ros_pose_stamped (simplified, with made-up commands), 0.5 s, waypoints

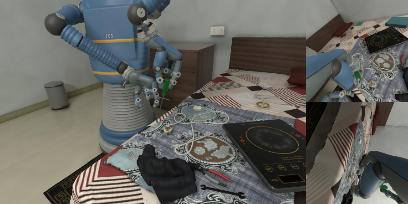R 483 324 102, 85 24 -47, -31 95 -9, 33, tips 27 34 198, 27 116 200, 11 70 120, -19 65 107. L 572 443 256, 11 -12 -99, 49 -86 16, 4, tips 26 -54 198, 29 -96 201, 11 -71 102, -19 -68 91. Camera 1341 551 518, -89 -20 -41, -19 98 -6
right_pose: {position: {x: 0.4829, y: 0.3241, z: 0.1022}, orientation: {x: -0.159, y: 0.842, z: 0.042, w: 0.514}}
right_gripper: {position: 0.0335}
right_thumb: {thumb_x: 0.0266, thumb_y: 0.0337, thumb_z: 0.1977}
right_index: {index_x: 0.0269, index_y: 0.1160, index_z: 0.1999}
right_middle: {middle_x: 0.0110, middle_y: 0.0701, middle_z: 0.1200}
right_ring: {ring_x: -0.0187, ring_y: 0.0647, ring_z: 0.1067}
left_pose: {position: {x: 0.5723, y: 0.4432, z: 0.2556}, orientation: {x: 0.963, y: 0.259, z: 0.036, w: 0.071}}
left_gripper: {position: 0.0039}
left_thumb: {thumb_x: 0.0263, thumb_y: -0.0539, thumb_z: 0.1981}
left_index: {index_x: 0.0289, index_y: -0.0963, index_z: 0.2006}
left_middle: {middle_x: 0.0112, middle_y: -0.0711, middle_z: 0.1017}
left_ring: {ring_x: -0.0186, ring_y: -0.0680, ring_z: 0.0907}

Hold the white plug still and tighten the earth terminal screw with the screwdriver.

right_pose: {position: {x: 0.5202, y: 0.4254, z: 0.0709}, orientation: {x: -0.158, y: 0.842, z: 0.053, w: 0.513}}
right_thumb: {thumb_x: 0.0266, thumb_y: 0.0336, thumb_z: 0.1977}
right_index: {index_x: 0.0269, index_y: 0.1161, index_z: 0.1995}
right_middle: {middle_x: 0.0110, middle_y: 0.0701, middle_z: 0.1201}
right_ring: {ring_x: -0.0187, ring_y: 0.0647, ring_z: 0.1068}
left_pose: {position: {x: 0.5712, y: 0.4427, z: 0.2570}, orientation: {x: 0.888, y: 0.438, z: 0.136, w: 0.030}}
left_gripper: {position: 0.0000}
left_thumb: {thumb_x: 0.0273, thumb_y: -0.0655, thumb_z: 0.1949}
left_index: {index_x: 0.0307, index_y: -0.0828, index_z: 0.1967}
left_middle: {middle_x: 0.0111, middle_y: -0.0711, middle_z: 0.1016}
left_ring: {ring_x: -0.0185, ring_y: -0.0681, ring_z: 0.0906}
